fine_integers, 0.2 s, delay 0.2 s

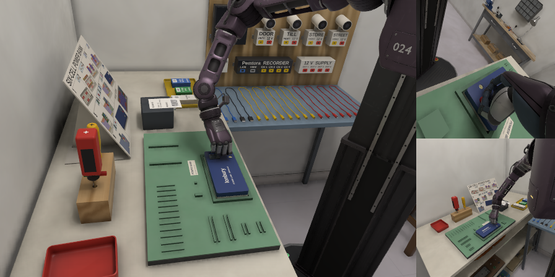R 273 -356 43, -4 -1 -100, 25 97 -2, 0, tips 15 33 88, 17 41 88, 6 36 59, -8 34 52, -18 33 47. Base. Camera 871 126 603, -62 -56 -55, -70 71 7
27263,-35599,4269,-3964,-30794,162,0,1508,3288,8761,1736,4144,8832,570,3624,5899,-791,3359,5198,-1813,3299,4744,0,0,0

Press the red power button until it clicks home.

27149,-35724,4550,-3892,-30754,194,0,1830,5423,7467,2060,2405,7548,570,3624,5609,-791,3409,5002,-1713,3398,4550,-2,-11,-2
